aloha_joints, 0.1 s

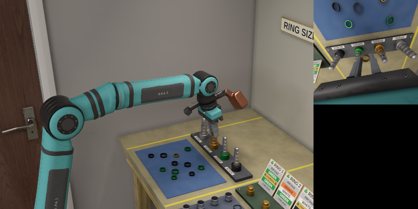R joints -10 8 88 -1 72 4, 779 118 121, 20 2 -98, -10 99 0, 23. Camera 71 -1310 999, 29 86 -43, 94 -33 -4
[-0.168, 0.143, 1.539, -0.019, 1.251, 0.068, 0.21]

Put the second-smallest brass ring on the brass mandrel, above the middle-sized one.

[-0.230, 0.190, 1.461, -0.040, 1.276, 0.199, 0.12]
